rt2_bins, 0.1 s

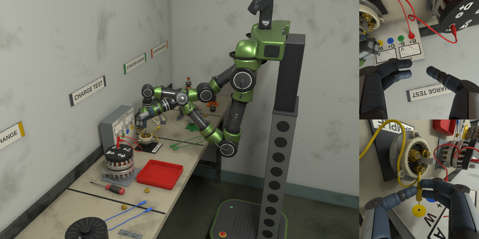R 670 170 96, -1 74 -67, -10 67 74, 5, tips 0 -12 128, 12 9 130, -12 11 130. L 581 332 257, 83 8 -55, 10 95 28, 26, tips 0 22 130, 12 -21 131, -12 -21 130. Base. Camera -121 1607 964, 32 -84 -44, -94 -35 -2

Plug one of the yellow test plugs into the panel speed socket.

0 130 128 128 128 128 128 255 128 128 128 128 128 128 128 128 128 128 128 128 128 128 128 203 128 128 128 128 128 128 128 128 128 128 128 128
